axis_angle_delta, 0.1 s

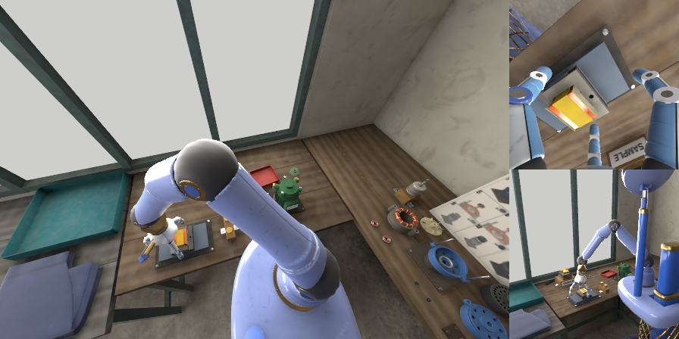R 241 445 58, 0 12 -99, 80 59 7, 132, tips 0 -75 146, 61 35 147, -67 39 147. Base. Camera 15 143 755, 61 -7 -79, -11 -99 0

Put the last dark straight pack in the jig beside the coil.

position: 0.0 0.0 0.0; gripper: 12.8; thumb: 0.0 0.4 0.0; index: 0.0 0.0 0.0; middle: 0.4 -0.2 0.0
